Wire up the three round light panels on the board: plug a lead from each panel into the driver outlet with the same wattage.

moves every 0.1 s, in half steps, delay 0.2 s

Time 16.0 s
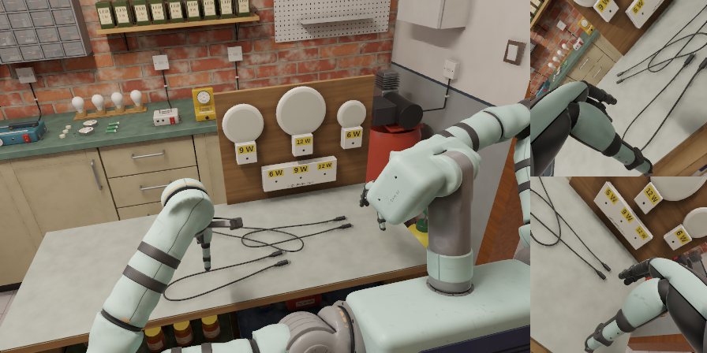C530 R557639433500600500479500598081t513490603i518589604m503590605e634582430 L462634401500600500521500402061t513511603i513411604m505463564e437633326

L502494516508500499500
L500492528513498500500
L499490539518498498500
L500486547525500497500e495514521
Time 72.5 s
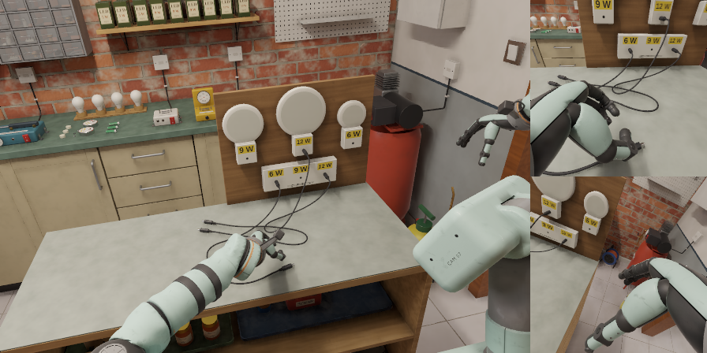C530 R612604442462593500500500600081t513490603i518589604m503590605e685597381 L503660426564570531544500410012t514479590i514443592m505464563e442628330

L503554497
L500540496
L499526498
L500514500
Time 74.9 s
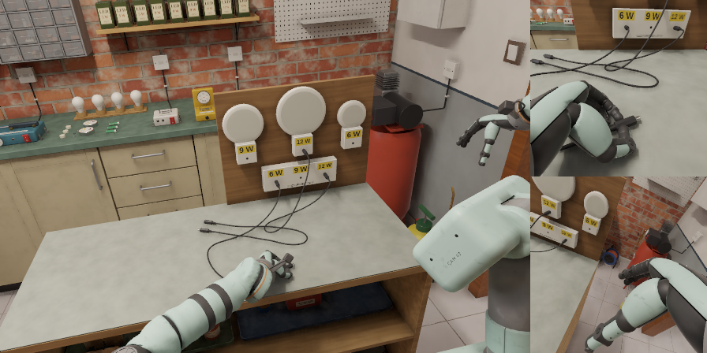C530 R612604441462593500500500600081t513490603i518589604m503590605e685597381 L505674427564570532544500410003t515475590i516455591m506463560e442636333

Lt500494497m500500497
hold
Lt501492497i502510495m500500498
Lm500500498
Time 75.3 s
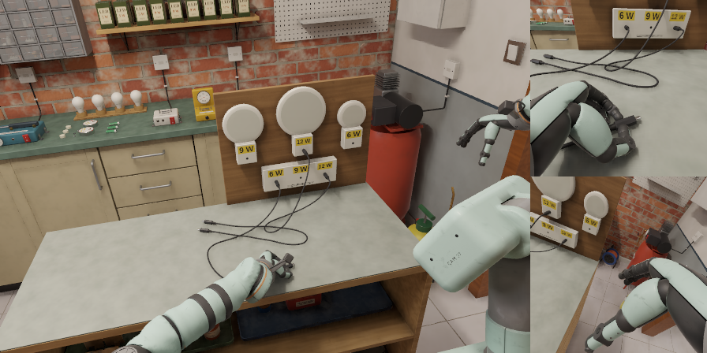C530 R612604441462593500500500600081t513490603i518589604m503590605e685598381 L505674427564570532544500410002t515474590i516454591m506463557e442636333

L500500500t500495498i501507497m500500498
Lm500500498
Lt500494498i501508496m500499498
Lt501492497i502509495
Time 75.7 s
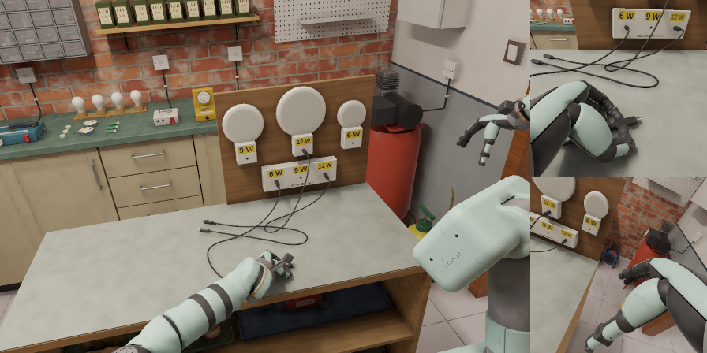C530 R612604441462593500500500600081t513490603i518589604m503590605e685597381 L505674427564570532544500410002t515474590i516455592m506463554e442636333

Lt501491496i502510494
L501496497t501487494i503514491
L501488497t502483491i504517488e501490504
L502474499499498498500i503516488
L501458497499496496500t502488494i503512492m500500499
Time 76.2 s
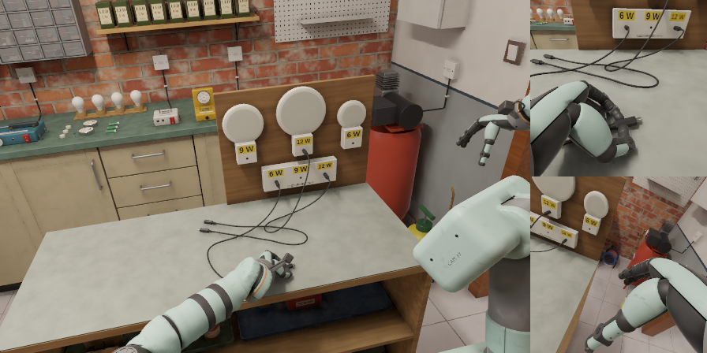C530 R612604442462593500500500600081t513490603i518589604m503590605e685597381 L505674427564570532544500410002t514474590i516455592m506462553e442635333

L503438497498490494500t501491496i502509494
L506420498494482489500
L521418505490474485500i502510494
L546426515489468481500t502489494i503512492
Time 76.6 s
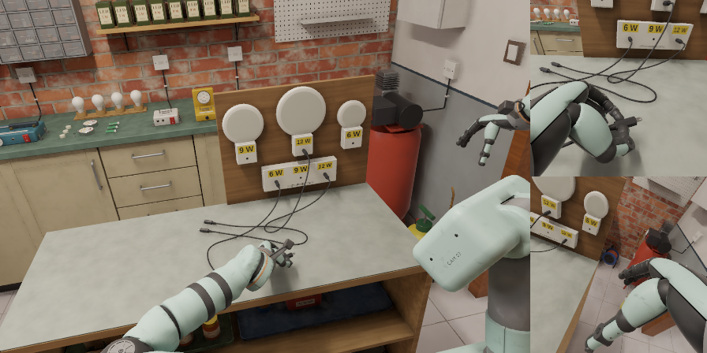C530 R612604441462593500500500600081t513490603i518589604m503590605e685597380 L505661427565567535552495415002t514474590i516455592m506462552e443630333

L565436521485462478500t502487494i503513491
L575446524485460476500t502485492i503515489
L578450527485460476500t503483491i504516488m500500501
L578452527485460478500t503482490i504518487
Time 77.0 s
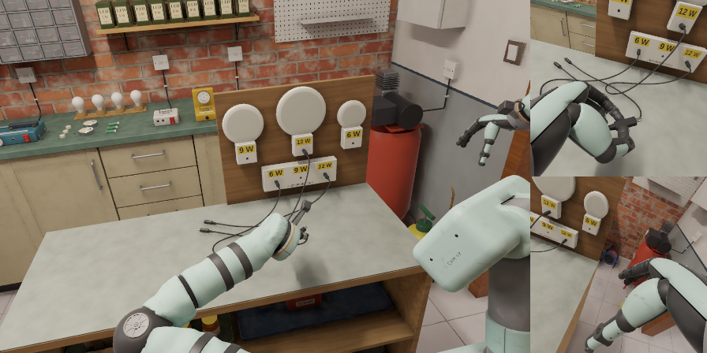C530 R612604442462593500500500600081t513490603i518589604m503590605e685597381 L518647432564561547571476433002t514474590i516455592m506462552e449629351

L577450525485460478500
L577450523485458476500
L579452524485458476500i504517486e590440569
L579452524485460478500e595434556
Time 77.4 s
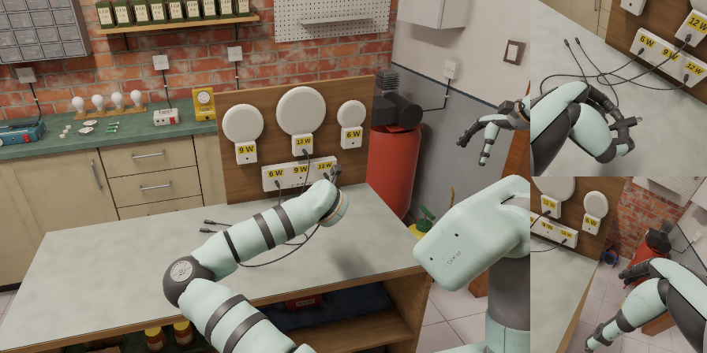C530 R612604441462593500500500600081t513490603i518589604m503590605e685597380 L535636439558556559581455462002t514474591i516456592m506462553e466621372

L577450525485460478500e598444547
L575450525487460475500e601448537
L568454522488464479500
L556462518491470482500
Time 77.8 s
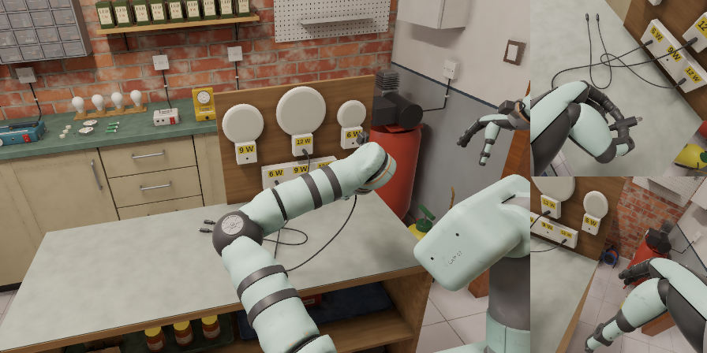C530 R613604441462593500500500600081t513490603i518589604m503590605e685597380 L553626445548554569578438494002t514474591i516456592m506462553e488607382

L536474510495480487500
L513488501
hold
L497496497t502485492i503514490m500500499
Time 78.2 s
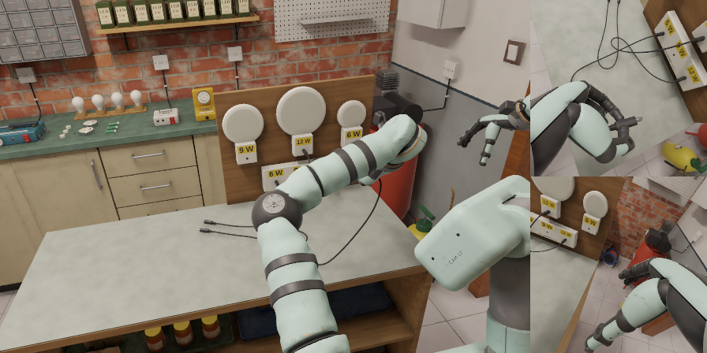C530 R613604442462593500500500600081t513490603i518589604m503590605e685598381 L562621448541554573572432510002t514474591i516456593m506462553e501602385

Lt502490495i502510493
Lt502491496i502509494
B506497500
B517492500
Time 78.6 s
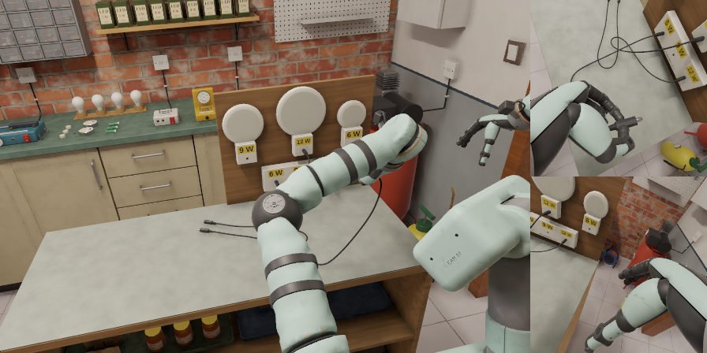C530 R613604441462593500500500600081t513490603i518589604m503590605e685598380 L561621448542554573572431509002t514474591i516455593m506462552e501602385

B530486500
B540481500
B547478500
B548478500
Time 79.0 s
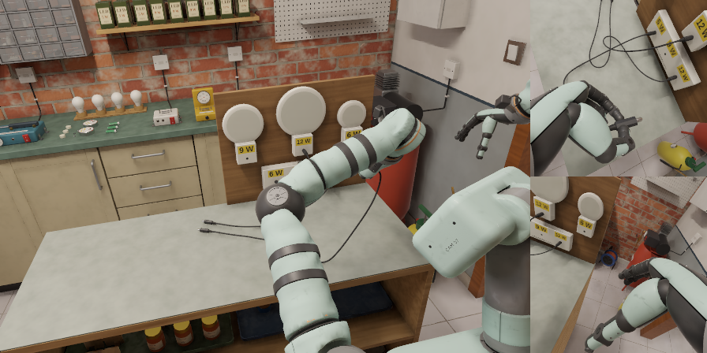C530 R615604454462593500500500600081t513490603i518589604m503590605e688598394 L564621461542553573572431509002t515474591i516455593m506462552e504603398

B544480500
B535484500
B523489500
B510495500
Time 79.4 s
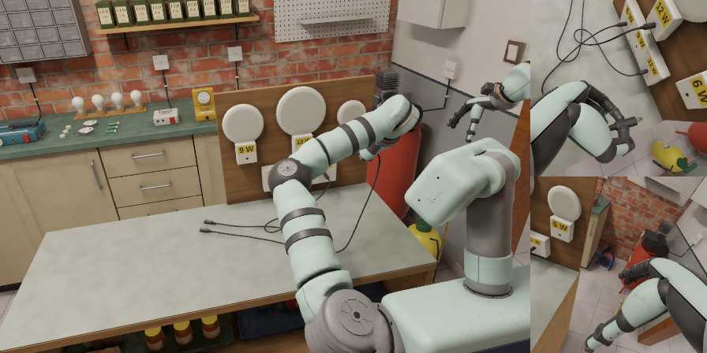C530 R621605476462593500500500600081t513490603i518589604m503590605e693598414 L569621483542554573572432509002t515474591i516455593m506462552e508602418

hold
hold
hold
hold
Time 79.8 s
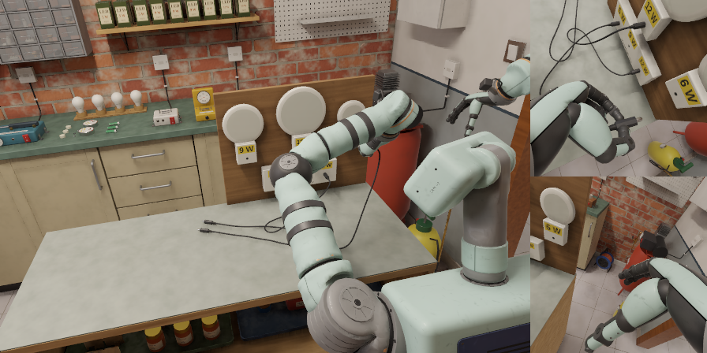C530 R621603477462593500500500600081t513490603i518589604m503590605e693597416 L570620484542553573572431509002t515474591i516455593m506462552e509602421

hold
hold
hold
hold
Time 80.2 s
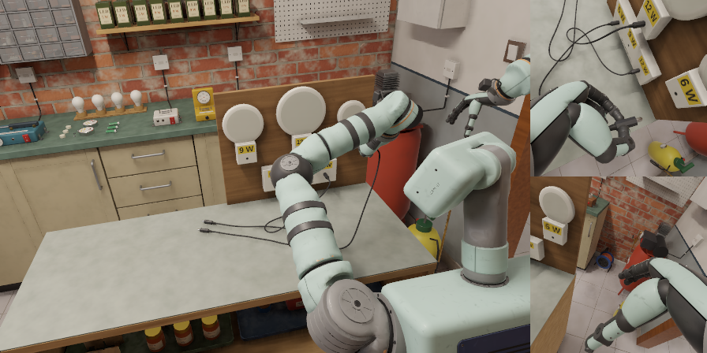C530 R621604478462593500500500600081t513490603i518589604m503590605e693598417 L570621485542554573572432509002t515474591i516455593m506462552e509602421

hold
hold
L492512524499498498500
L485526550499496496500
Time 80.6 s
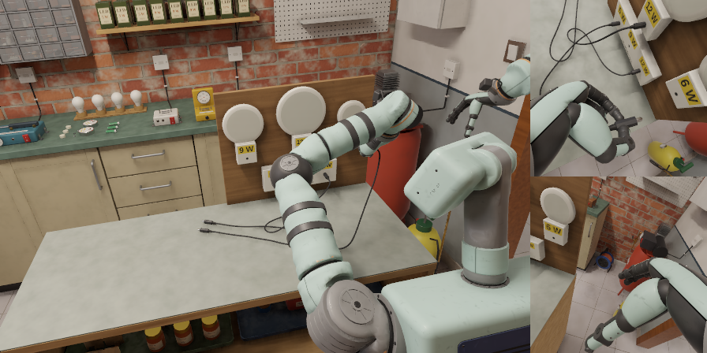C530 R621604478462593500500500600081t513490603i518589604m503590605e693598417 L570621485542554573572431509002t515474591i516455593m506462552e509602421

L482532560499496496500t502490495m500500501
L484532559499496498500t502488494i502512492
L483532558499494498500t502486493i503513491
L483530553499494498500t502485492i503515489
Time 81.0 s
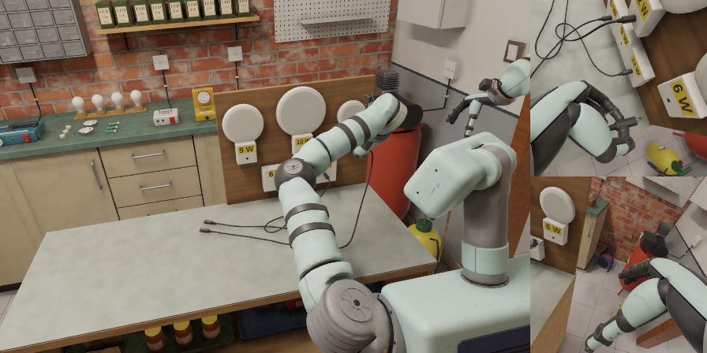C530 R621604478462593500500500600081t513490603i518589604m503590605e693598417 L567628497541554573570430513002t515474591i516455593m506462553e512608424

L490518529t503483491i503516488
L495504508t503481489i504517486
Lt503483491i504516488
Lt502488494i502512492m500500499
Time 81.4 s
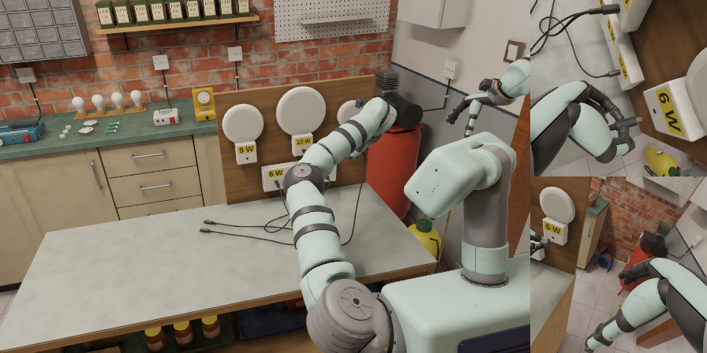C530 R621604478462593500500500600081t513490603i518589604m503590605e693598417 L565632505539555574570430515002t515474591i516455593m506462553e516611426

Lt502491496i502509494
hold
hold
hold
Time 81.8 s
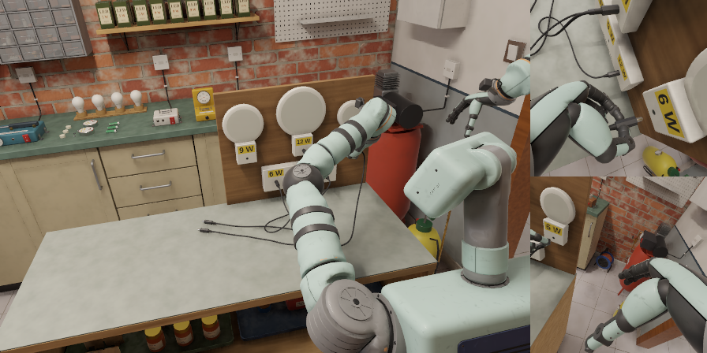C530 R621604478462593500500500600081t513490603i518589604m503590605e693598417 L565632505539554574570430515002t515474591i516455593m506462552e516611426

L497496503499498498500
L495498510499494498500
L494500513498492501500
L495498510498494501500
